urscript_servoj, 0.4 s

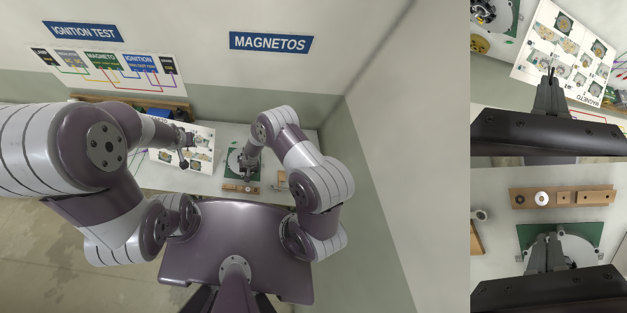R joints -30 33 45 90 2 13 19, 353 -20 905, -1 0 -100, -15 99 0, 6. L joints 11 -19 29 137 3 3 -2, 354 247 1151, 49 9 -87, -21 98 -1, 3. Torso joints 829. Base. Camera 7 8 1688, 49 6 -87, 11 -99 0
servoj([-0.5165, 0.5676, 0.7923, 1.5646, 0.0401, 0.2275, 0.3311]) # right
rq_move(238) # right
servoj([0.1954, -0.3259, 0.5056, 2.3858, 0.0605, 0.0535, -0.0424]) # left
rq_move(246) # left
set_torso([0.829])
set_base([0.000, 0.000, 0.0000])

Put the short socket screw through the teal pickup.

servoj([-0.3332, 0.7277, 0.6902, 1.3745, -0.0057, 0.3580, 0.0330]) # right
rq_move(255) # right
servoj([0.1971, -0.3261, 0.5055, 2.3859, 0.0602, 0.0540, -0.0434]) # left
rq_move(255) # left
